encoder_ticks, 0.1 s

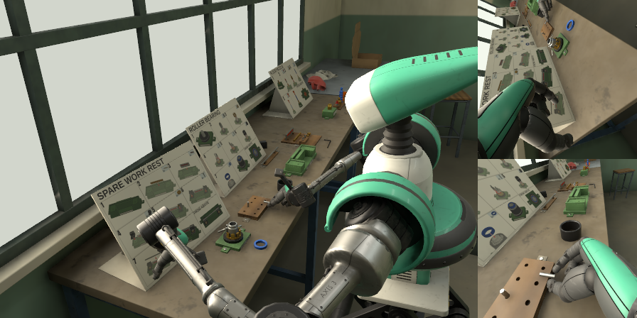R joints 46 60 -76 128 0 -108 169, 442 -280 23, 71 -4 -70, -1 -100 5, 4, tips 15 33 124, 16 61 125, 6 43 74, -10 40 66, -22 39 59. L joints 52 74 -41 107 103 -66 -73, 496 283 147, 42 7 -91, -2 100 6, 39, tips 15 -10 125, 15 -83 126, 6 -44 74, -10 -40 66, -22 -39 59. Torso joints 275. Base. Camera -14 896 782, 40 -81 -42, -90 -43 -3
2569,2727,1179,3509,2049,823,3974,4,15,33,124,16,61,125,6,43,74,-10,40,66,-22,39,59,2643,2887,1585,3262,3217,1302,1212,39,15,-10,125,15,-83,126,6,-44,74,-10,-40,66,-22,-39,59,275,0,0,2048

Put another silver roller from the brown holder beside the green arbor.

2568,2727,1179,3509,2049,823,3974,4,15,33,124,16,60,125,6,43,74,-10,40,66,-22,39,59,2643,2887,1585,3262,3217,1302,1212,39,15,-10,125,15,-84,126,6,-44,74,-10,-40,66,-21,-40,59,275,0,0,2048
